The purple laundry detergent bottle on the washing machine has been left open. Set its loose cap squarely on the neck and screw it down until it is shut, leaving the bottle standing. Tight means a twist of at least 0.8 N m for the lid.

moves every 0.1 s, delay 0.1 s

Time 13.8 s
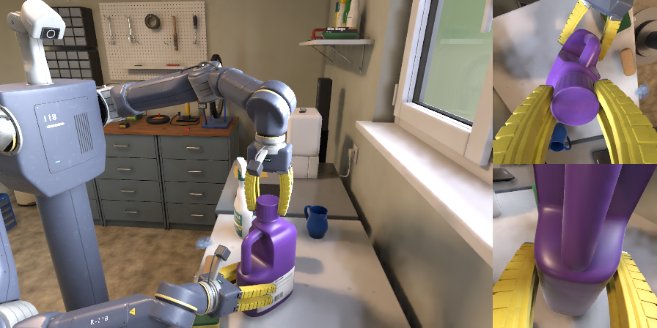C521 R504637407568534565570500428084e379630365 L512588413500600500409500542049e472524490

L500504500500546500500
L500504500500547500500
L500504500500547500500
L500504500500548500500
L500503500500548500500
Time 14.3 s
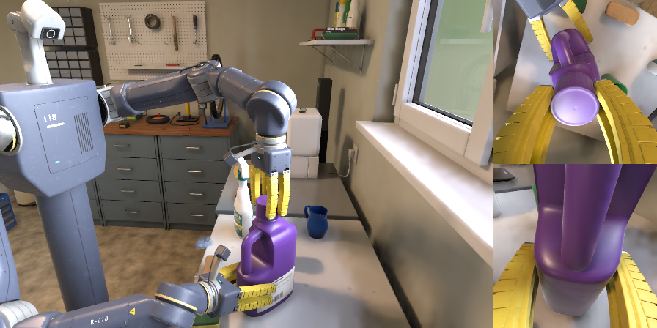C521 R504637407568534565570500428084e379630365 L512588413500600500475500597049e471524489

L500503501500547500500
L501503501500547500500
L501503501500547500500
L501503501500548500500
L501503501500547500500
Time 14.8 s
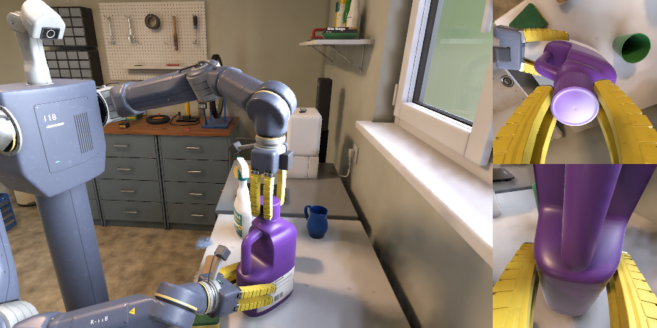C521 R504637407568534565570500428084e379630365 L512588413500600500553500585049e471523489

L501503501500547500500
L501503501500547500500
L501503501500548500500
L502503501500548500500
L502503501500548500500
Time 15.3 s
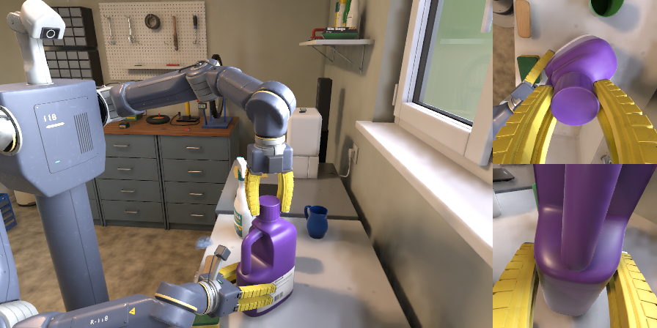C521 R504637407568534565569500428084e379630365 L511588413500600500600500502049e471523488

L502503501500547500500
L502503501500547500500
L502503501500547500500
L502503501500548500500
L502503501500547500500
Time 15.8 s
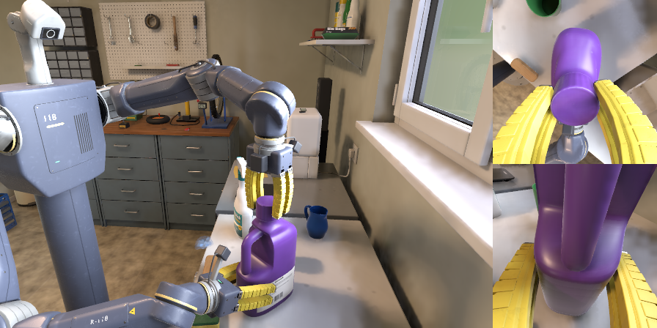C521 R504637407568534565569500428084e379630365 L511588413500600500564500424049e471523489

L502503500500543500500
L502503500500539500500
L502503500500533500500
L501503500500527500500
L501503500500522500500
